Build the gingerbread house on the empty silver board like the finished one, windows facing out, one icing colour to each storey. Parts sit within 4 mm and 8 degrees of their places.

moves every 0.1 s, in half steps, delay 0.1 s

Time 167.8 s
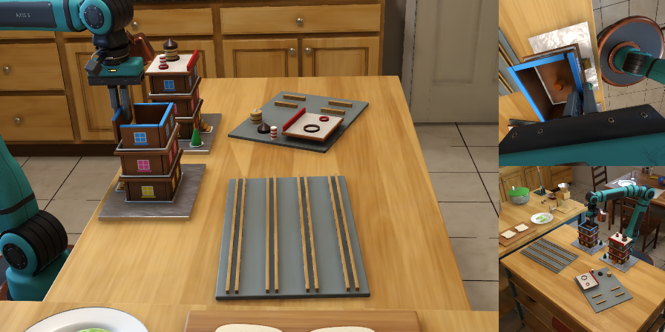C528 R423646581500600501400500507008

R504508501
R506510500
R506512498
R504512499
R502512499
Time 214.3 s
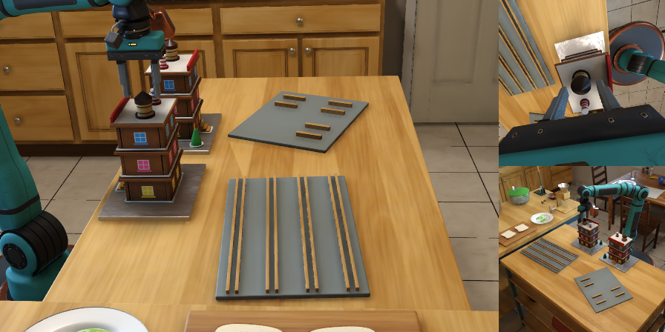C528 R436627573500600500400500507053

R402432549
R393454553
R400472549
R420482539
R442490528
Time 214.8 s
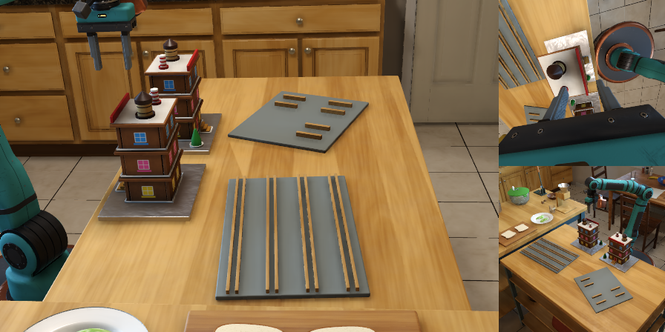C528 R419616581501600500400501507053

R462492520
R476496511
R487496506
hold
hold
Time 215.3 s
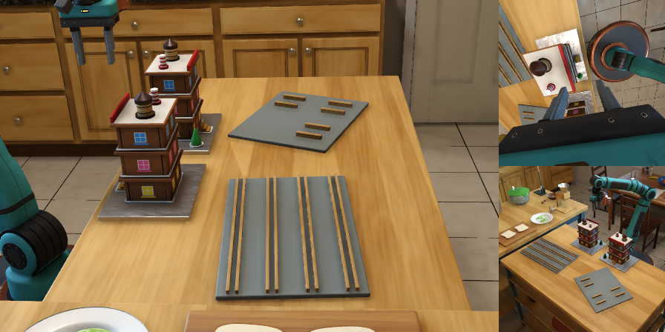C528 R412615584500600500400500507053

hold
hold
hold
hold
hold
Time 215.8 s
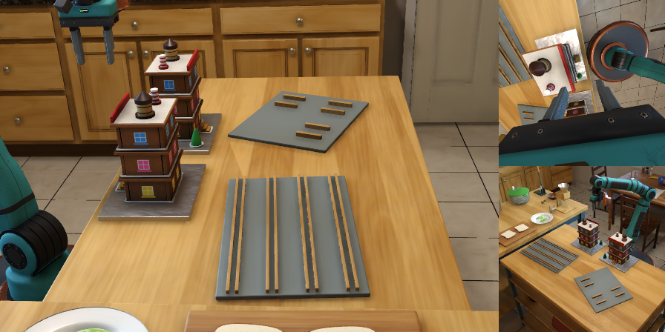C528 R412615584500600500400500507053

hold
hold
hold
hold
hold
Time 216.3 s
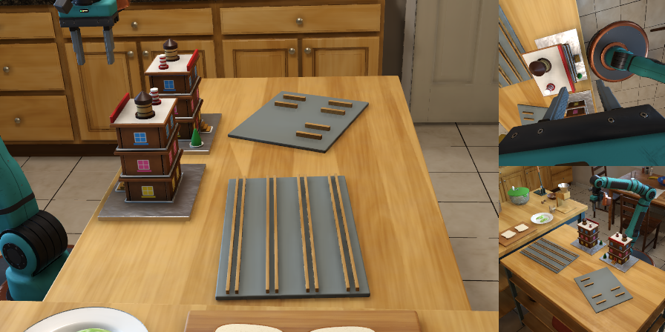C528 R412615584500600500400500507053

done
